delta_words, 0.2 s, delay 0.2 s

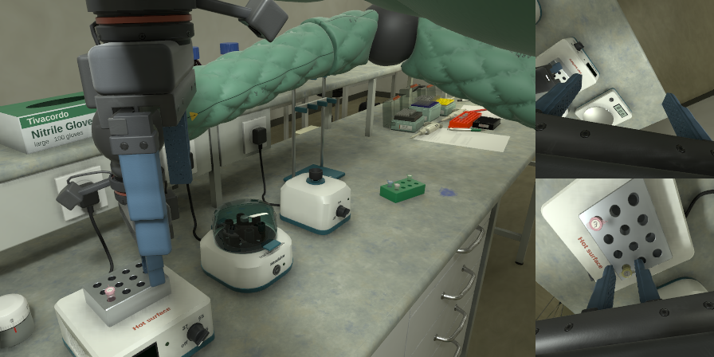R -174 344 488, 1 100 0, -50 1 87, 27. L -83 138 293, 0 100 0, 6 0 -100, 110. Camera 465, -1 39 92, 100 3 0

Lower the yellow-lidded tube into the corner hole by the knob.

R right 5 up 48 near 4 tipaway 0 open 40 L right 0
